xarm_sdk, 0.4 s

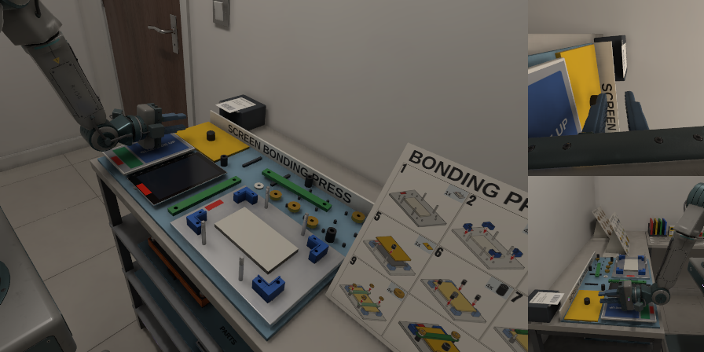R 627 279 901, 99 -4 -14, 14 0 99, 23. Base. Camera 162 -456 1323, 62 53 -58, 69 -72 7
arm.set_servo_cartesian([626.7, 278.9, 900.8, 98.3, 0.3, 87.8])
arm.set_gripper_position(176)
base.move(0.0, 0.0, 0.0)

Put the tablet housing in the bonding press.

base.move(-40.1, 0.0, 0.0)
